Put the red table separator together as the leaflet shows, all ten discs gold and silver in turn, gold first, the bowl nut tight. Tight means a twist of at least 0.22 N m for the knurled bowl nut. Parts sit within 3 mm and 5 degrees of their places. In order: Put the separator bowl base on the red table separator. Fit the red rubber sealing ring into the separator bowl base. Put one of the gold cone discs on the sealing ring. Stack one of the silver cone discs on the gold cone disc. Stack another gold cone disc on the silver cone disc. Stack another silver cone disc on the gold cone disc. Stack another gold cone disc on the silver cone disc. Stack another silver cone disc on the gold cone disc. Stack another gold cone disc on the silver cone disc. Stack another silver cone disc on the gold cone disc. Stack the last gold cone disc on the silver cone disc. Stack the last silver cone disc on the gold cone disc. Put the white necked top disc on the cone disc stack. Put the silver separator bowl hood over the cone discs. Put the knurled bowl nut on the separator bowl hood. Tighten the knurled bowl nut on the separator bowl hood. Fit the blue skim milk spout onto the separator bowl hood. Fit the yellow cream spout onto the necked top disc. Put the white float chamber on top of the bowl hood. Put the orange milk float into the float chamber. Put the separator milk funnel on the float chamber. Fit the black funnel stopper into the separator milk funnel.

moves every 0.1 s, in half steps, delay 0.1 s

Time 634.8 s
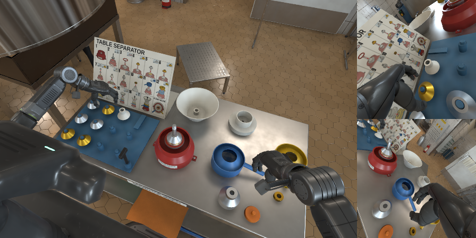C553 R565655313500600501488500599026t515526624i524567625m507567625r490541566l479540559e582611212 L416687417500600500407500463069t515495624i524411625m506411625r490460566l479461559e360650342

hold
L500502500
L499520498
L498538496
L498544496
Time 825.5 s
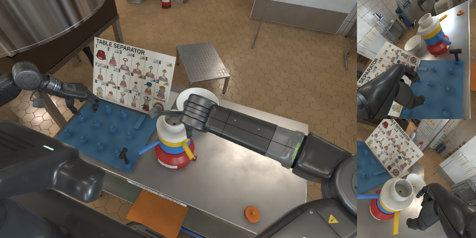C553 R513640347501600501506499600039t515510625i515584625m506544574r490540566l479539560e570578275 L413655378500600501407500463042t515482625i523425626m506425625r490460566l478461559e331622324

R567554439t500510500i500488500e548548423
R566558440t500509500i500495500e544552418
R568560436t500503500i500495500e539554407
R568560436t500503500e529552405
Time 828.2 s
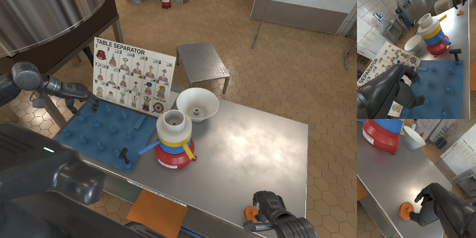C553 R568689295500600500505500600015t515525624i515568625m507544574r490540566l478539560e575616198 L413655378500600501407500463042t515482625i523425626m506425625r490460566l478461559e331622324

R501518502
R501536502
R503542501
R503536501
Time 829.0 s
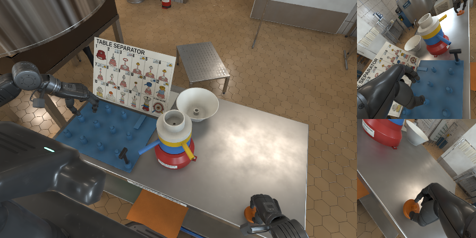C553 R568698295500600500505500600015t515525624i515568625m507544575r490540566l478539560e578615202 L414655378500600501407500463042t515482625i523425626m506425625r490460566l478461559e331622324

hold
R500500500t500503500i500499500
Rt500506500i500497500
Ri500497500
Rt500505500i500496500
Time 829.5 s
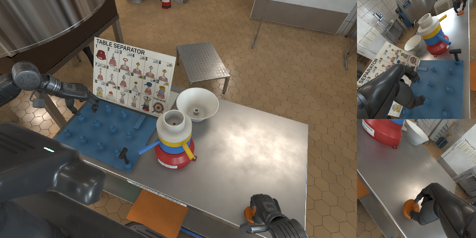C553 R568698295500600500505500600011t515529624i515566625m507544574r490540566l478539560e578615202 L413655378500600501407500463042t515482625i523425626m506425625r490460566l478461559e331622324

Rt500504500i500496500
Rt500504500i500496500
Rt500504500i500496500
Rt500505500i500496500
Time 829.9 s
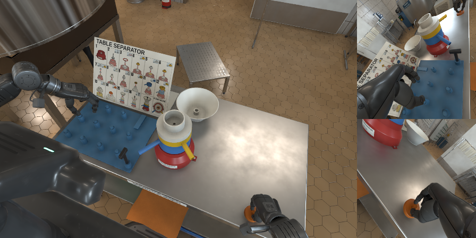C553 R568698295500600500505500600003t515534625i516562625m507544574r490540566l478539560e578615202 L413655378500600501407500463042t515482625i523425626m506425625r490460566l478461559e331622324

Rt500501500i500499500
Rt500504499i500497499m500500498r500500498l501500498
Rt500504498m500500497r500500497l501500497
Rt500506498i501494499m500500497r500500497
Rm500500497r500500497l500500498
Rm500500497r500501498l500501498
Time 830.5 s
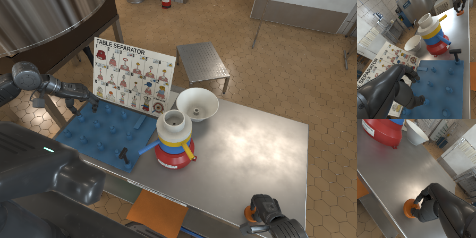C553 R568698295500600500506500600001t515536624i515561626m507544572r490540564l479539557e578615202 L413655378500600501407500463042t515482625i523425626m506425625r490460566l478461559e331622324

Rr500501498
R501496502
R496476506
R488452512
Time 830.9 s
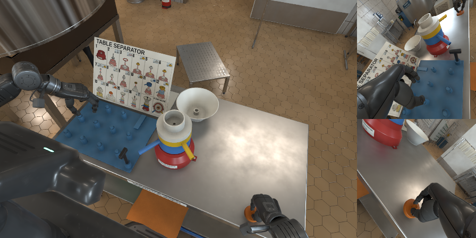C553 R568698295500600500505500600001t515536624i516560626m507544569r490541561l479540556e578615202 L413655378500600501407500463042t515482625i523425626m506425625r490460566l478461559e331622324

R466438532
R444432552
R433430563
R434432565
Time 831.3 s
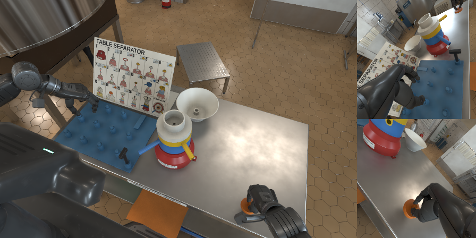C553 R562686302500600500505500600001t515536624i516560626m507544569r490541561l479540556e579614205 L413654378500600501407500463042t515482625i523425626m506425625r490460566l478461559e331622324

R433432563
R433430563
R434432560
R433432561
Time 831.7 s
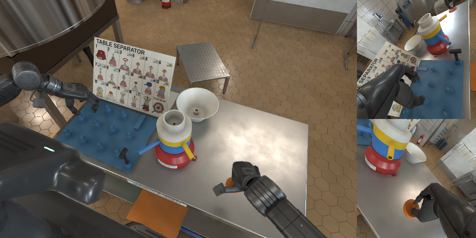C553 R549673314500600500506500600001t515536624i516560626m507544569r490541561l479540556e585610223 L413655378500600501407500463042t515482625i523425626m506425625r490460566l478461559e331622324

R433432561
R433432561e491448606 Le500500500
R434432560e482444601
R434430560e472446599
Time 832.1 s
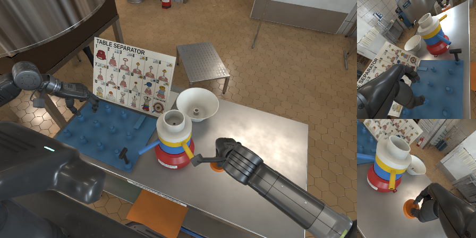C553 R533657328500600499506501600001t515536624i516560626m507544569r490541561l479540556e585601246 L413655378500600501407500463042t515482625i523425626m506425625r490460566l478461559e331622324

R433430561e465448595
R433432561e460450589
R432434564t502505499m500500499l500500499e452450586
R430444565e445456584
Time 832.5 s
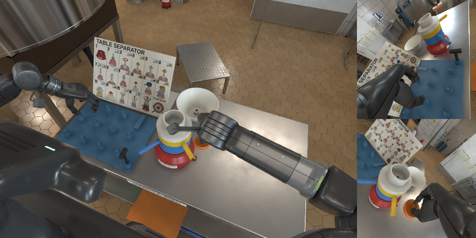C553 R521644340501600499506501600001t515536624i516560626m507544569r490541561l479540556e578590266 L413655378500600501407500463042t515482625i523425626m506425625r490460566l478461559e331622324

R427462568e440468584
R425482569e436480584
R438502554e446494568
R461512536503500501500e468504542
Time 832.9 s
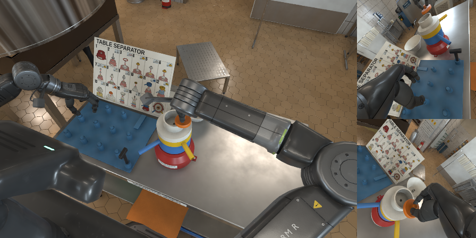C553 R505635355501600499505501600001t516536625i516560626m507544568r490541561l478540555e565582285 L413655378500600501407500463042t515482625i523425626m506425625r490460566l478461559e331622324

R483510516
hold
hold
Rt499505498
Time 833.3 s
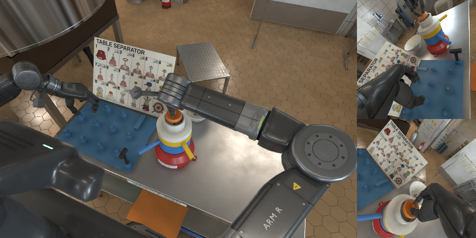C553 R497636362500600500505500600001t516536625i516560626m507544568r490541561l478540555e561583291 L413655378500600501407500463042t515482625i523425626m506425625r490460566l478461559e331622324

hold
hold
hold
R502498495
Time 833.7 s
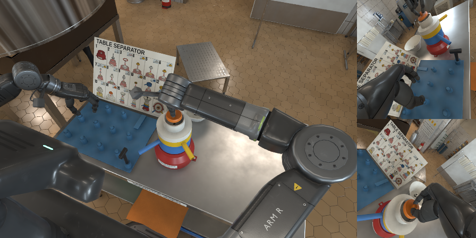C553 R497636362500600500505500600001t515536624i516560626m507544568r490541561l478540555e561583291 L413655378500600501407500463042t515482625i523425626m506425625r490460566l478461559e331622324

hold
hold
hold
R503500497504500500500
R502502495510500498500
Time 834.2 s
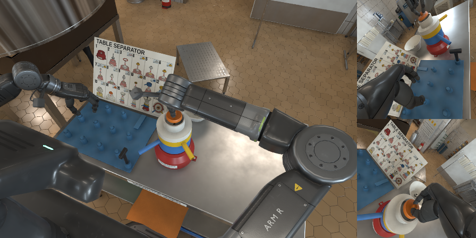C553 R498636362500600500505500600001t515536624i516560626m507544568r490541561l478540555e561583290 L413655378500600501407500463042t515482625i523425626m506425625r490460566l478461559e331622324

R501502493510500498500
R501502493508500499500
R500514496
R501528497502500499500
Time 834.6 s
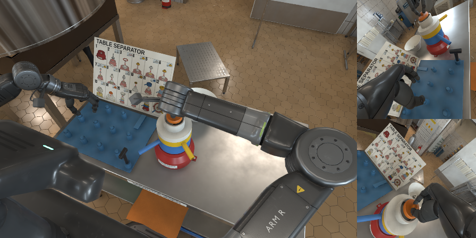C553 R498637361501600506505494600001t515536624i516560626m507544568r490541561l478540555e562583289 L413655378500600501407500463042t515482625i523425626m506425625r490460566l478461559e331622324

R501536497
R501536497
R501528497
R501516497e499502503
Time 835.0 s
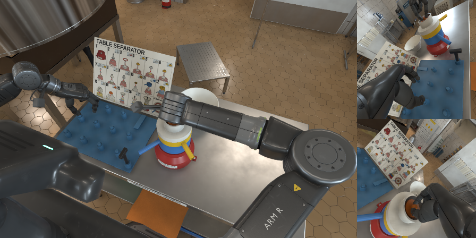C553 R498643361502600507505493600001t515536624i516560626m507544568r490541561l478540555e563587291 L413655378500600501407500463042t515482625i523425626m506425625r490460566l478461559e331622324

R501506497
hold
hold
Rt501504500i501496499
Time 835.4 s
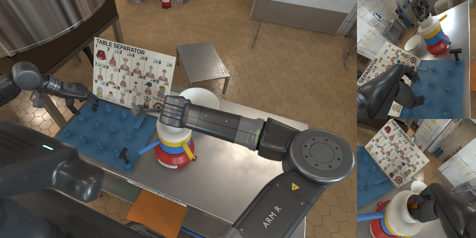C553 R498647361502600507505493600001t515536624i516560626m507544568r490541561l478540555e563587291 L413655378500600501407500463042t515482625i523425626m506425625r490460566l478461559e331622324

Rt500501500i500499500
Rt500499500i500501500
Ri500501500
Rt500498500i500502500
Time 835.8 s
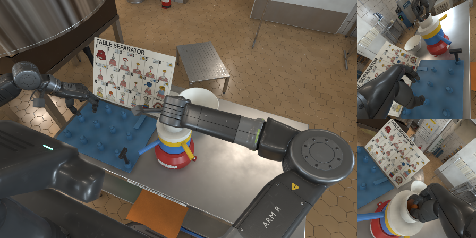C553 R498647361502600507505493600003t515534625i516561626m507544568r490541561l478540555e563587291 L413655378500600501407500463042t515482625i523425626m506425625r490460566l478461559e331622324

Rt500498500i499503500
Rt500497500i499503500
Rt500497500m500500502r500500502l500500502
hold
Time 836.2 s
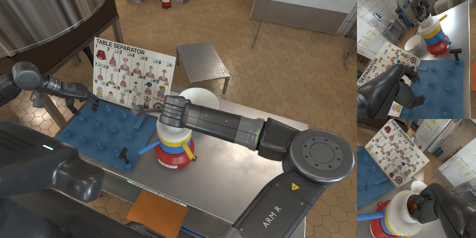C553 R498647361502600507505493600007t515532625i515564626m507544568r490541561l478540555e563587291 L413655378500600501407500463042t515482625i523425626m506425625r490460566l478461559e331622324

Ri500500499m500500502r500500502
Rm500500502r500500502l500500502
R501500497m499500502r500500502
R501496497m499500502r500500502
R501484497m500500502
R502470499l501499501
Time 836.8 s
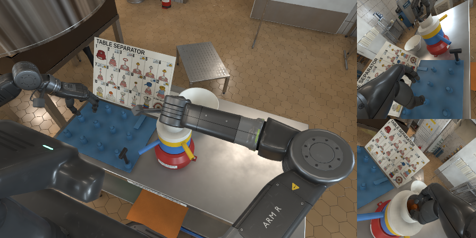C553 R498646361502600507505493600009t515530625i515564625m506544572r490541565l478540558e563587291 L413655378500600501407500463042t515482625i523425626m506425625r490460566l478461559e331622324

R502466499r500500501
R501470497m500500501
R501482497
R501492497
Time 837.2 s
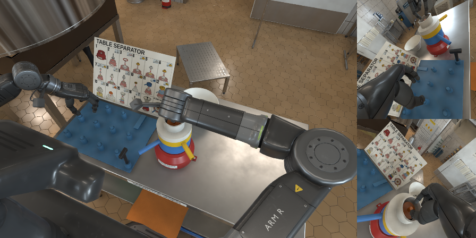C553 R498640361502600507505493600009t515530625i515564625m507544574r490540566l479539559e563585290 L413655378500600501407500463042t515482625i523425626m506425625r490460566l478461559e331622324

hold
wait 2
Rt500495501i500506502m499500505
Rt500483502i501516503m499505523
Rt500469501i503528501m498528543
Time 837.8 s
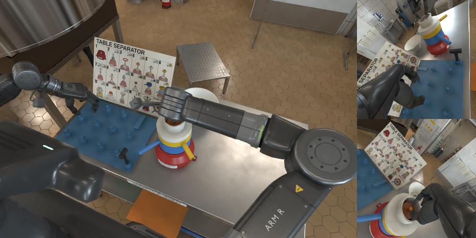C553 R498640361502600507505493600014t515527625i515569627m506544578r490540566l479539559e562584290 L413655378500600501407500463042t515482625i523425626m506425625r490460566l478461559e331622324

Rt500466498i507532497m497551542
Rt500475496m501550524
Ri505512497m503531506
Rm503516500
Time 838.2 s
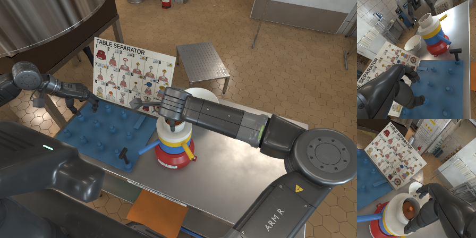C553 R498640361502600507505493600093t515491624i522603625m505595626r490540566l479539559e563584290 L413655378500600501407500463042t515482625i523425626m506425625r490460566l478461559e331622324

Rm501508500
hold
Rt500505501i500498501m500499500
R508488508t500511502i500489502m500492500
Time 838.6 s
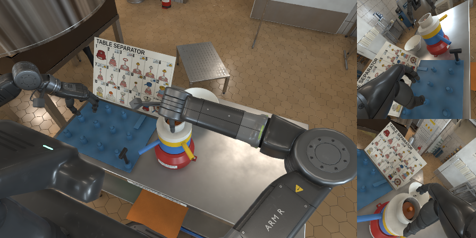C553 R498640361502600507505493600096t515488623i524605624m506606625r490540566l479539559e563584290 L413655378500600501407500463042t515482625i523425626m506425625r490460566l478461559e331622324

R514476522t500515501i500484501m500488500
R527478547498500501500t500512500m500488500
R540490574496500502500t500509500i500491500m500488500e487506516
R546502589496500502500t500510500i500489500m500488500e484516524
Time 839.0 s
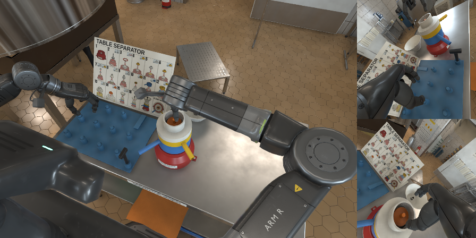C553 R502637368501600506505494600071t515505625i523589625m506592625r490540566l479539559e562584290 L413655378500600501407500463042t515482625i523425626m506425625r490460566l478461559e331622324

R550506592498500501500t500513500i500488500m500488500e480522530
R544526583498500501500t500505500i500495500e481532532
R539554571498500501500t500503500m500498500r500500499l500500499e478540535
R535572561i500497500m500497500r500499500l500500501
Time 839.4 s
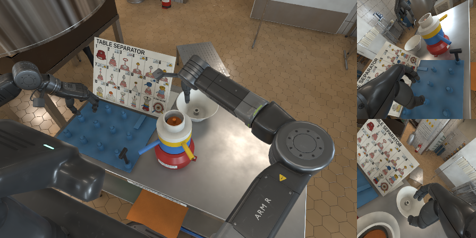C553 R510639385501600503505497600049t515515625i523578626m506580625r490540566l479539559e558589296 L413655378500600501407500463042t515482625i523425626m506425625r490460566l478461559e331622324

R534580559500500500500t500503500m500496500l500500501
R533580558500500500500i500498500m500498500r500500501
R531580558498500501500t500501500i500499500m500499500
R531578558t500501500m500499500
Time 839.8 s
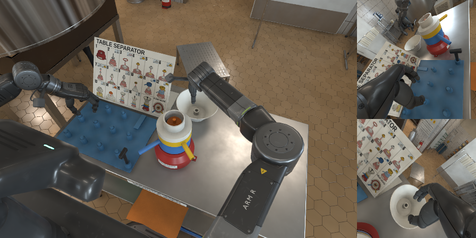C553 R517656399500600501505499600044t515517625i523576626m506576625r490540566l478539560e553600304 L413655378500600501407500463042t515482625i523425626m506425625r490460566l478461559e331622324

R531580558500500500500
R527570547500502500500
R519556533
R510534518
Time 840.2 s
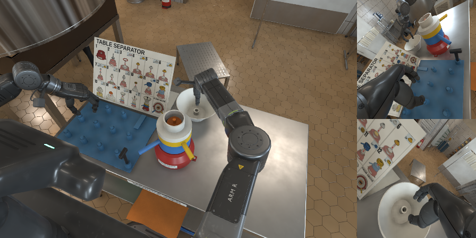C553 R524673412500600499506501600043t515518625i523575626m506575625r490540567l478539560e544613311 L413655378500600501407500463042t515482625i523425626m506425625r490460566l478461559e331622324

hold
hold
R501498497500500500500
R501498497
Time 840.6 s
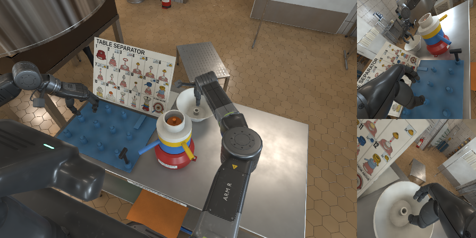C553 R525676413500600500506500600043t515518625i523575626m506575625r490540567l478539560e540617312 L413655378500600501407500463042t515482625i523425626m506425625r490460566l478461559e331622324

R501504497
R501520497e493506503
R501538497
R498548496
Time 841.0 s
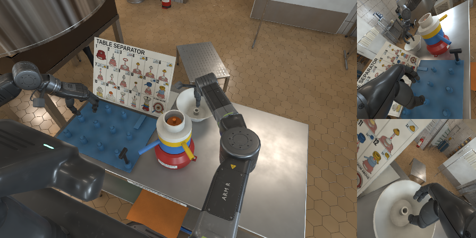C553 R525680413500600500506500600043t515518625i523575626m506575625r490540567l478539560e539617313 L413655378500600501407500463042t515482625i523425626m506425625r490460566l478461559e331622324

R498552496
R501550497
R501550497
R499544498
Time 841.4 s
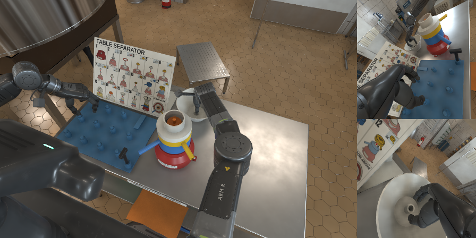C553 R525689413500600499506501600042t515518625i523575626m506575625r490540567l478539560e537624313 L413655378500600501407500463042t515482625i523425626m506425625r490460566l478461559e331622324

R499534498
R501516497
hold
hold
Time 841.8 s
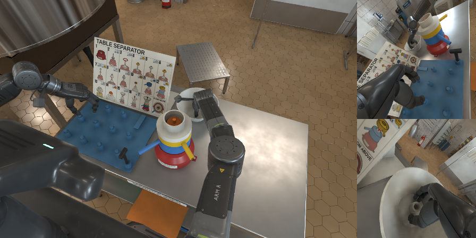C553 R525697413500600500506500600042t515518625i523575626m506575625r490540567l478539560e533629314 L413655378500600501407500463042t515482625i523425626m506425625r490460566l478461559e331622324

hold
R501498497t500505500i500495500m500496500
Rt500510500i500490500m500490500
Rt500513500i500487500m500488500
Rt500504500i500497500m500497500
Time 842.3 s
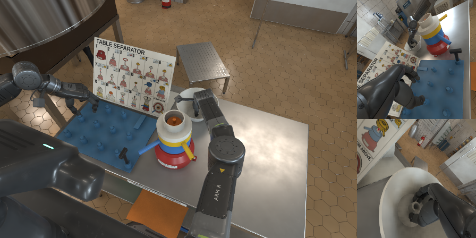C553 R525697413500600500506500600028t515525625i523568626m506569626r490540567l478539560e533629314 L413655378500600501407500463042t515482625i523425626m506425625r490460566l478461559e331622324

Rt501506498i500497499m500498499r500500498l501500499
Rt501509497i500497498m500496498r500500497l501500497
Rt501511497i499495498m500495498r500500497
Rr500500497l501500497
Ri499495499m500494498r500500497
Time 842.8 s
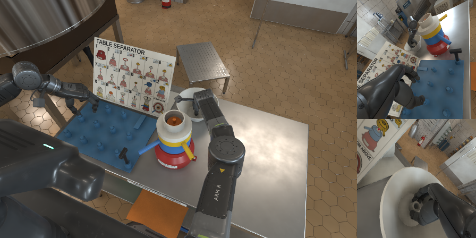C553 R525697413500600500506500600021t515529624i524564625m506566625r490540564l479539557e533629314 L413655378500600501407500463042t515482625i523425626m506425625r490460566l478461559e331622324

Rr500500497l500500498
Rr500500497l500500498
hold
Rt500510497m500495498r500501497l500501498
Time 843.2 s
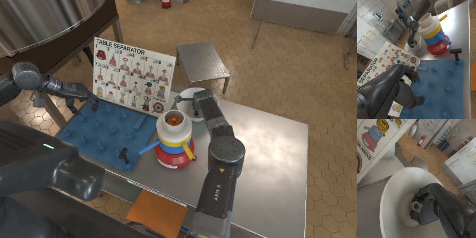C553 R525697413500600500506500600021t515529624i523564625m506566625r490540560l479539554e533629314 L413655378500600501407500463042t515482625i523425626m506425625r490460566l478461559e331622324

R501494497
hold
Rr499501499l500501498
hold
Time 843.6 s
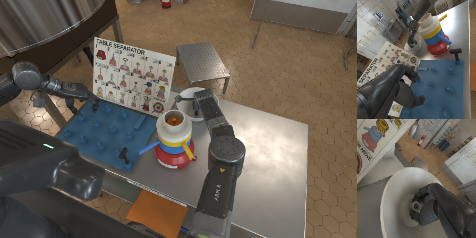C553 R525697413500600500506500600021t515529624i523564625m506566625r490541558l479540553e533629314 L413655378500600501407500463042t515482625i523425626m506425625r490460566l478461559e331622324

hold
R499474494r500501499l500501499
R497448493
R492422482e544442490
R487410469500498500500e552430484
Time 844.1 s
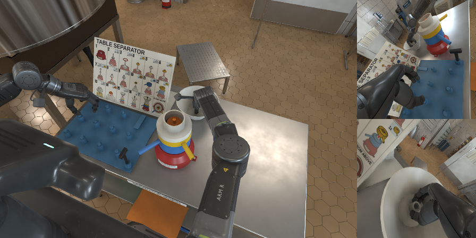C553 R524692413500600500506500600021t515529624i523564625m506566625r490542556l478542551e537625313 L413655378500600500407500463042t515482625i523425626m506425625r490460566l478461559e331622324

R486400462e552428480
R484400461e540432481
R481400460
R481398460
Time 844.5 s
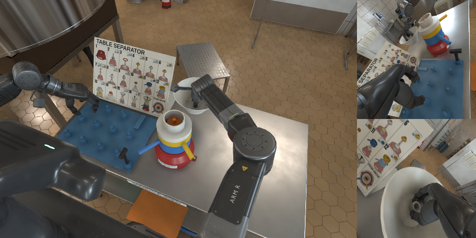C553 R521673406500600500505500600021t515529624i523564625m506566625r490542556l478542551e547611309 L413655378500600500407500463042t515482625i523425626m506425625r490460566l478461559e331622324

R480402458
R479404455
R474404450e516440476
R475410446e515442474
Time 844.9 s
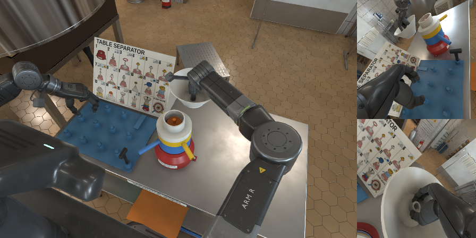C553 R517653398500600500505500600021t515529624i523564625m506566625r490542556l478542551e553599303 L413655378500600500407500463042t515482625i523425626m506425625r490460566l478461559e331622324

R472416440e512446473
R467426433
R460448421
R458474411
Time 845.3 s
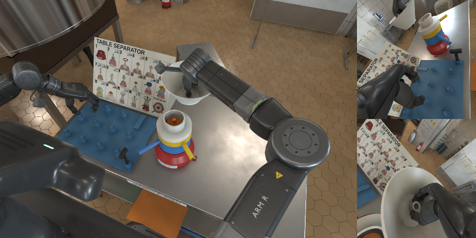C553 R510636386500600500505500600021t515529624i523564625m506566625r490542556l478542551e557587297 L413655378500600501407500463042t515482625i523425626m506425625r490460566l478461559e331622324

R456490408e514474472
R455496410e510474476
R465506428
R478510453
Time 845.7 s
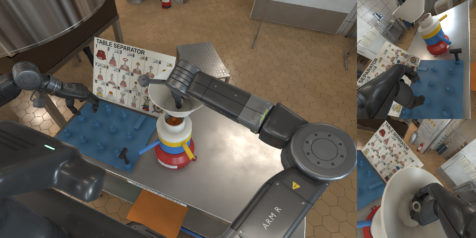C553 R501633367500600500505500600021t515529624i523564625m506566625r490542556l478542551e560582291 L413655378500600500407500463042t515482625i523425626m506425625r490460566l478461559e331622324

R491510478
hold
R499498498
hold
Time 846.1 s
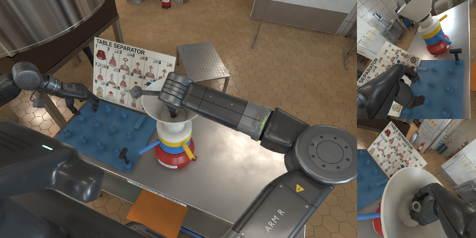C553 R498635361500600500505500600021t515529624i523564625m506566625r490542556l478542551e561581290 L413655378500600500407500463042t515482625i523425626m506425625r490460566l478461559e331622324

R501498497
R501502497
R500508496503500501500
R500512496
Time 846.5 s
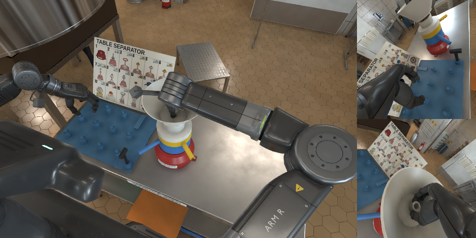C553 R497635361500600500505500600021t515529624i523564625m506566625r490542556l478542551e561581290 L413655378500600501407500463042t515482625i523425626m506425625r490460566l478461559e331622324

R503512497
R503510497
R501508497
hold
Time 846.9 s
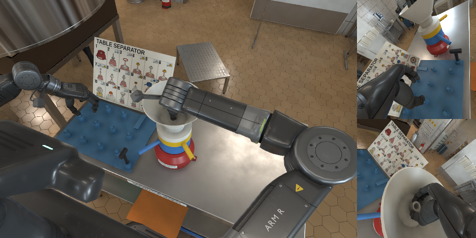C553 R497638361500600501505499600021t515529624i523564625m506566625r490542556l478542551e562583290 L413655378500600501407500463042t515482625i523425626m506425625r490460566l478461559e331622324

hold
hold
R501498497t501505499i500498499m500497499 L513500486500508500500t500494500i500505500m500505500
Rt500499500i500499500m500499500 L528504473500516500500
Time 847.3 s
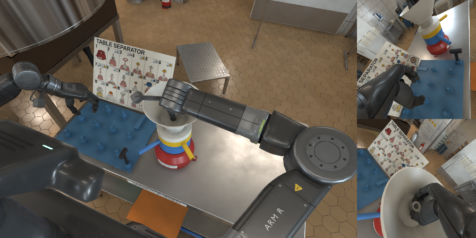C553 R497639361500600501505499600021t515529624i523564625m506566625r490542556l478542551e562583290 L413655378500600501407500463042t515482625i523425626m506425625r490460566l478461559e331622324

Ri500501500m500501500 L544510460500526500500t500494500i500506500m500505500
R501494497t500499500i500502500m500502500 L552514449500532500500t500497499i500502499m500501499
R501474497t500498500i500503500m500503500 L558516443500536500500t501494498i500503499m500503499r500500498l501500498
R502448499t500497500i500503500m500503500 L560516442500536500500t500498500i500501500m500501500r500500501l501500500
